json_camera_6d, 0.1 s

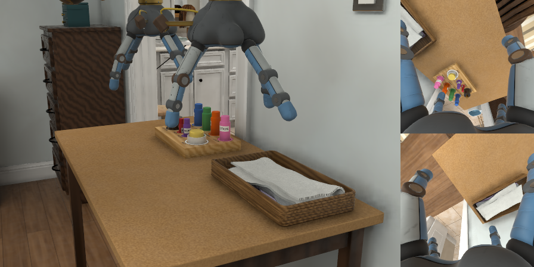R 43 -45 777, 1 96 28, 80 -17 58, 195, tips 0 -110 179, 145 0 157, 0 110 179, -146 0 157. L -119 -139 1127, 1 96 28, -79 18 -59, 195, tips 0 110 179, 146 0 157, 0 -110 179, -146 0 158. Base. Camera 408, 0 -96 -27
{"right": {"position": [0.043, -0.045, 0.777], "rotation": [-0.606, -0.215, 0.766, 0.795, -0.174, 0.581], "gripper": 0.195, "thumb": [0.000, -0.110, 0.179], "index": [0.145, 0.000, 0.157], "middle": [0.000, 0.110, 0.179], "ring": [-0.146, 0.000, 0.157]}, "left": {"position": [-0.119, -0.139, 1.127], "rotation": [0.616, 0.215, -0.758, -0.788, 0.177, -0.590], "gripper": 0.195, "thumb": [0.000, 0.110, 0.179], "index": [0.146, 0.000, 0.157], "middle": [0.000, -0.110, 0.179], "ring": [-0.146, 0.000, 0.158]}, "base": [0.000, 0.000, 0.000]}

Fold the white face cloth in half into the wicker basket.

{"right": {"position": [0.027, -0.047, 0.769], "rotation": [-0.607, -0.217, 0.765, 0.795, -0.170, 0.583], "gripper": 0.195, "thumb": [0.000, -0.110, 0.179], "index": [0.146, 0.000, 0.157], "middle": [0.000, 0.110, 0.179], "ring": [-0.146, 0.000, 0.157]}, "left": {"position": [-0.140, -0.145, 1.128], "rotation": [0.616, 0.219, -0.757, -0.788, 0.171, -0.592], "gripper": 0.195, "thumb": [0.000, 0.109, 0.179], "index": [0.146, 0.000, 0.157], "middle": [0.000, -0.110, 0.179], "ring": [-0.146, 0.000, 0.158]}, "base": [0.000, 0.000, 0.000]}
